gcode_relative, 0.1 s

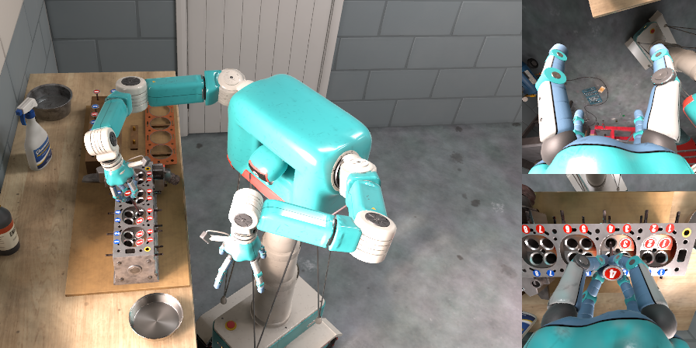R 485 -193 210, -25 17 -95, 95 22 -21, 11, tips 0 -9 122, 7 0 122, 0 15 122, -6 0 122. L 460 278 311, 0 0 -100, 0 -100 0, 126, tips 0 73 123, 73 0 123, 0 -73 123, -73 0 123. Base. Camera 1070 910 1441, -53 -52 -68, -75 66 8

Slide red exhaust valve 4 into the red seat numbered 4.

T1 G91 G1 X-4.4 Y2.5 Z-14.6 A0.0 B0.0 C0.0 S7.3
